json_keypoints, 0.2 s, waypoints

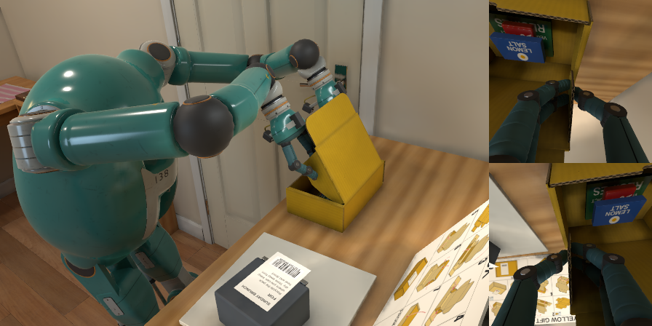R 504 -12 1009, 53 -25 -81, 46 89 3, 0, tips 0 -8 144, 12 6 146, -12 6 146. L 583 165 1010, 54 -21 -82, 34 94 -2, 0, tips 0 8 144, 12 -6 146, -12 -7 145. Base. Camera 589 -790 1503, -26 82 -51, 97 24 -9
{"right": {"points": [440.3, 17.1, 1106.0, 499.9, -21.3, 1008.6, 509.0, -3.5, 1009.3], "thumb": [0.0, -8.1, 144.4], "index": [11.5, 6.2, 145.5], "middle": [-11.5, 6.1, 146.2]}, "left": {"points": [518.4, 190.1, 1107.5, 586.3, 174.1, 1009.4, 579.4, 155.3, 1009.7], "thumb": [0.0, 7.6, 144.4], "index": [11.5, -6.0, 146.1], "middle": [-11.5, -7.2, 145.3]}, "base": [0.0, 0.0, 0.000]}

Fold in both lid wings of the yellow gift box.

{"right": {"points": [440.5, 18.2, 1104.9, 500.3, -19.7, 1007.5, 509.3, -1.9, 1008.2], "thumb": [0.0, 12.8, 132.4], "index": [11.5, -8.6, 138.3], "middle": [-11.5, -8.3, 139.0]}, "left": {"points": [519.5, 189.2, 1106.5, 587.1, 173.1, 1008.1, 580.1, 154.4, 1008.4], "thumb": [0.0, 8.6, 144.4], "index": [11.5, -6.0, 147.1], "middle": [-11.5, -8.2, 145.3]}, "base": [-0.1, 0.0, 0.000]}
